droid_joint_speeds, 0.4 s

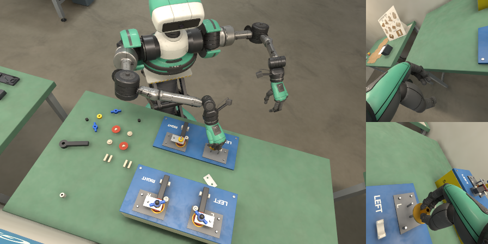R joints 116 15 -103 87 -108 66 -112, 583 58 115, -1 0 -100, 98 18 0, 4, tips 15 35 124, 24 54 125, 6 54 125, -10 43 56, -22 42 51. L joints 128 94 -104 118 76 -71 32, 479 399 151, 1 -1 -100, -100 -10 -1, 36, tips 15 -21 125, 24 -72 125, 6 -72 125, -10 -40 66, -21 -39 59. Torso joints 205. Base. Camera 920 -288 990, -47 23 -85, 32 95 8

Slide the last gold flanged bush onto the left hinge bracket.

[0.02, 0.03, -0.06, 0.16, -0.23, -0.05, 0.20, 1.00, 0.000, 0.000, 0.000, 0.000, 0.000, 0.000, 0.000, 0.000, 0.000, 0.000, 0.000, 0.000, 0.000, 0.000, 0.000, 0.00, 0.00, 0.00, 0.00, 0.00, 0.00, 0.00, 0.63, 0.000, 0.000, 0.000, 0.000, 0.000, 0.000, 0.000, 0.000, 0.000, 0.000, 0.000, 0.000, 0.000, 0.000, 0.000, 0.000, 0.000, 0.000, 0.000]
